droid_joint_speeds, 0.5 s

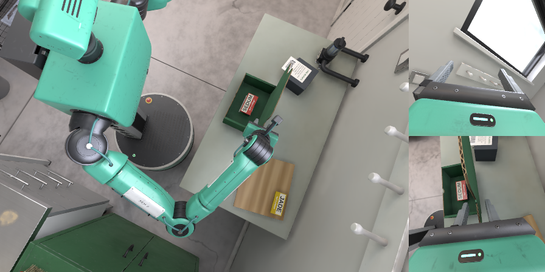R joints 57 28 -48 104 -105 80 -16, 607 -25 191, 16 61 -77, 97 -24 1, 40. L joints 70 50 -36 109 44 -31 -124, 690 233 592, 83 -49 27, -56 -75 36, 110. Torso joints 673. Base. Camera 433 -272 1046, -4 18 -98, 98 21 0

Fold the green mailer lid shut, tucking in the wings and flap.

[0.00, 0.00, 0.00, 0.00, 0.00, 0.00, 0.00, 0.64, 0.04, -0.14, -0.35, -0.66, -0.67, 1.10, -0.06, 0.00, 0.002, 0.000, 0.000, 0.000]
